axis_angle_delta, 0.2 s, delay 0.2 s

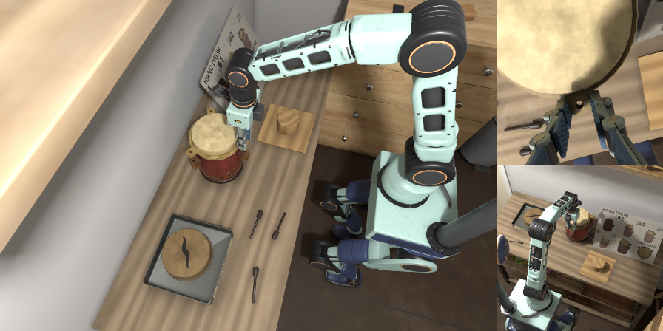R 512 11 203, 2 1 -100, -3 -100 -1, 25. Base. Camera 344 481 950, 15 -46 -88, -96 -28 -2

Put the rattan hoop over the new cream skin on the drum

position: 0.0 0.0 -1.0; rotation: -0.03 -1.00 -0.01 0.1; gripper: 0.0
base: 0.0 0.0 0.0
